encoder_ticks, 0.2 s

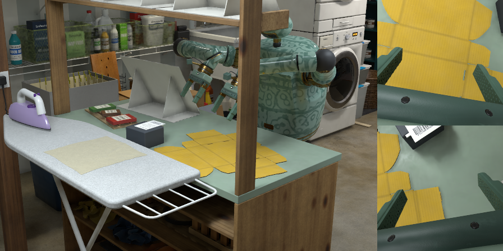R joints 120 30 -93 114 -149 115 59, 564 -123 986, 55 -15 -82, -26 -97 0, 110. L joints 134 38 -114 102 -114 66 36, 636 152 986, 55 -15 -82, -25 -97 1, 110. Torso joints 204. Base. Camera 2116 1616 1614, -63 -71 -31, -75 66 0
3411,2392,992,3341,351,3361,2714,110,3568,2475,746,3212,746,2799,2460,110,204,0,0,2048

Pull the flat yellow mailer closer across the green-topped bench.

3413,2388,991,3340,351,3363,2715,110,3568,2480,746,3215,746,2798,2459,110,204,-2,8,2048
